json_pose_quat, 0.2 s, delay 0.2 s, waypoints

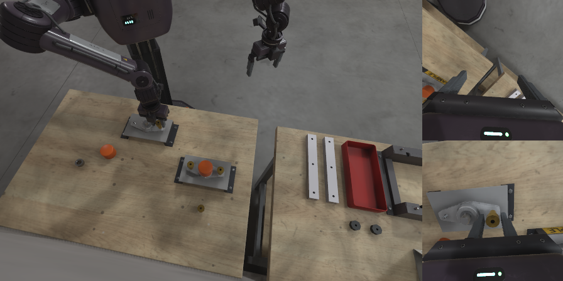R 425 -76 91, -1 0 -100, 57 82 -1, 35. L 471 374 276, 0 0 -100, 0 100 0, 110. Base. Camera 973 -83 896, -42 20 -89, 41 91 1
{"right": {"position": [0.425, -0.076, 0.091], "rotation": [0.005, -0.301, -0.954, 0.002], "gripper": 0.035}, "left": {"position": [0.471, 0.374, 0.276], "rotation": [0.001, 0.000, -1.000, 0.001], "gripper": 0.110}, "base": [0.000, 0.000, 0.000]}

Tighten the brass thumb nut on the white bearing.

{"right": {"position": [0.425, -0.076, 0.090], "rotation": [0.006, -0.480, -0.877, 0.001], "gripper": 0.016}}
